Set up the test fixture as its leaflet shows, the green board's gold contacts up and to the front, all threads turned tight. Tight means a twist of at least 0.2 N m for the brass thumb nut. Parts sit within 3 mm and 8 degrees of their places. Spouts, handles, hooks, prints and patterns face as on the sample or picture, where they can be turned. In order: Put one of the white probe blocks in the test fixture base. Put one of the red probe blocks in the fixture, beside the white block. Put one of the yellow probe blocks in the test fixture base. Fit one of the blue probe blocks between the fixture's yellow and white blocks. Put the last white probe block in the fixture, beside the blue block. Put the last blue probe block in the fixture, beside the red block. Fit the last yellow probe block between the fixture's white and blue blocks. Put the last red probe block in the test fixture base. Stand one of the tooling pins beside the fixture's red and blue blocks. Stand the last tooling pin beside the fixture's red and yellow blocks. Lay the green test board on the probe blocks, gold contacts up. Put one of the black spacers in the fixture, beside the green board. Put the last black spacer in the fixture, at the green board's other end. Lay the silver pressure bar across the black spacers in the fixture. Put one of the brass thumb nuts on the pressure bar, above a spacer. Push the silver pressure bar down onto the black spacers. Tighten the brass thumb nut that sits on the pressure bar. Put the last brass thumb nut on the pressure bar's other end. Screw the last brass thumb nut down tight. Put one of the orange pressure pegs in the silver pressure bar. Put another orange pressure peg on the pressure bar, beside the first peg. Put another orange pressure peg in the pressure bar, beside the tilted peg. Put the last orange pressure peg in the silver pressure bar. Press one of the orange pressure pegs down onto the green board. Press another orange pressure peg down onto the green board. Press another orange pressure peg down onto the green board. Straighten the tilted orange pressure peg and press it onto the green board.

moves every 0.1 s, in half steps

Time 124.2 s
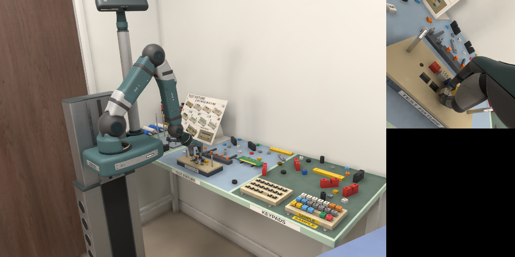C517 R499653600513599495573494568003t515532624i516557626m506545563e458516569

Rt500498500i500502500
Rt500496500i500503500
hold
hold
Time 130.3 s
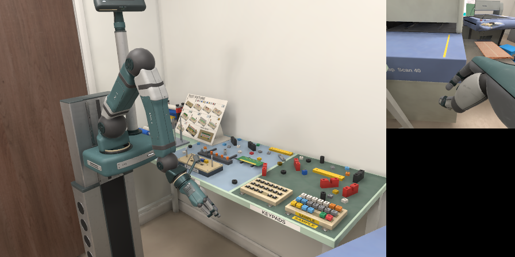C517 R513642466563577510516500401008t515530624i516563626m507544574e456518503

B500500546
R499500502500500500500 B500500552
B500500557
B500500562
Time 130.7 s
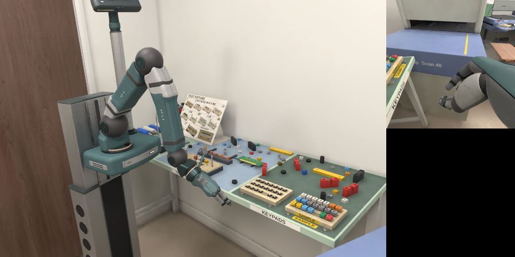C517 R523642481561577518528500404008t515530624i516563626m507544574e462518511

B500500567
R502498501 B500500571
B500500575
B500500578
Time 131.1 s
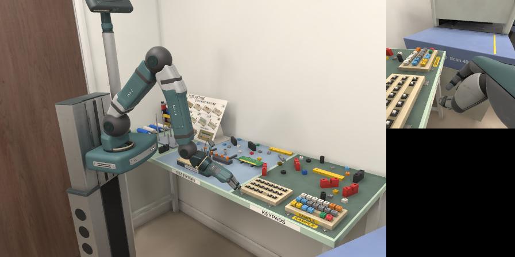C517 R536642511556577532550500413008t515530624i516563626m507544574e469518525

B500500581
B500500583
B500500585
B500500586
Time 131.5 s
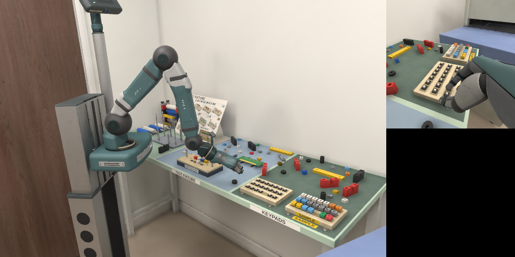C517 R541642540548577543567500426008t515530624i516563626m507544574e473518542

B500500587
B500500587
B500500586
B500500584
